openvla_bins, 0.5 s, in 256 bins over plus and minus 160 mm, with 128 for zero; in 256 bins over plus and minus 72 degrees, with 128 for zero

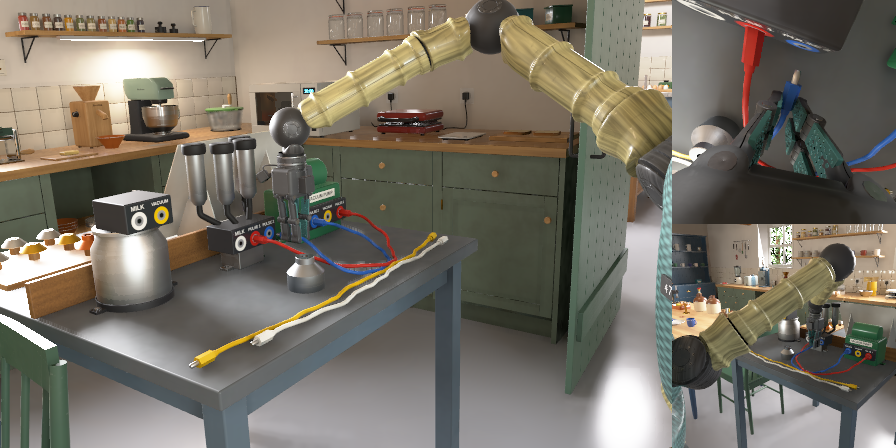R -90 19 1369, 3 97 24, 59 -22 78, 16. Camera 433, -4 -97 -25

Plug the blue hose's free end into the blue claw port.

119 127 130 128 128 128 0
